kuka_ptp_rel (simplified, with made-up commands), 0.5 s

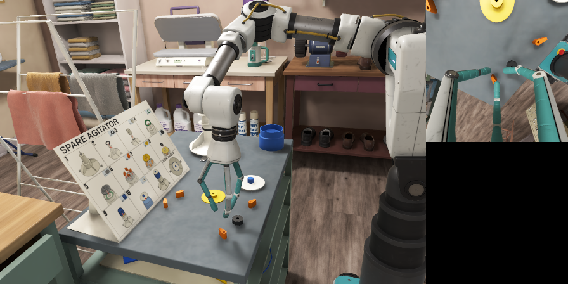R joints 108 3 -118 91 -78 59 83, 457 145 60, 4 7 -100, -100 2 -4, 33, tips 0 -22 199, 20 11 199, -20 11 200. Torso joints 285. Base. Camera 214 843 586, 32 -86 -41, -95 -32 -7

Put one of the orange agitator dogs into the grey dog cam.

PTP_REL {A1 -0.91, A2 -2.15, A3 0.06, A4 -1.28, A5 -0.44, A6 -0.20, A7 1.21}
